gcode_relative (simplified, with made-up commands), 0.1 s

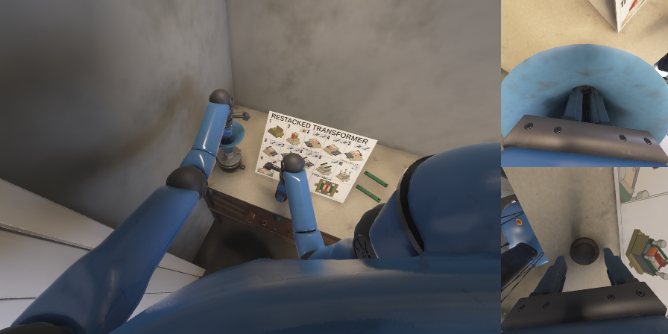R 392 -261 45, 0 0 -100, 73 -68 0, 67. L 639 -83 157, 0 1 -100, -98 18 0, 14. Base. Head -17 57. Camera 96 -21 798, 52 -16 -84, -30 -96 0

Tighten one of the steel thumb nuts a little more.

T2 G91 G1 X-1.0 Y0.5 Z-0.1 A-0.1 B-0.1 C-13.0 S30.2
